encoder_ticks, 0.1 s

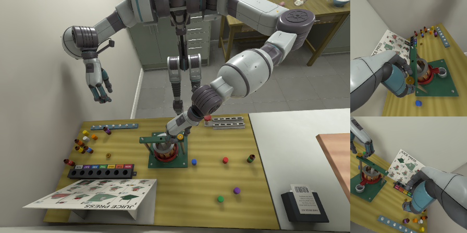R joints 40 68 -16 131 60 -89 43, 538 -351 368, 3 0 -100, 100 0 3, 41, tips 21 27 153, 34 89 154, 9 88 155. L joints 96 34 -98 90 100 -46 -17, 713 -14 240, 0 0 -100, -36 93 0, 34, tips 22 -30 153, 34 -84 154, 9 -84 154. Torso joints 571. Base. Camera 1045 54 899, -55 -12 -82, -2 99 -13
2508,2824,1867,3536,2735,1032,2540,41,21,27,153,34,89,154,9,88,155,3145,2430,936,3073,3189,1519,1857,34,22,-30,153,34,-84,154,9,-84,154,571,0,0,2048

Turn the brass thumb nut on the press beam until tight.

2509,2824,1866,3535,2734,1031,2540,41,21,28,153,33,89,155,9,89,155,3197,2436,862,3130,3048,1581,2153,43,21,-26,153,33,-91,154,9,-88,154,571,0,0,2048
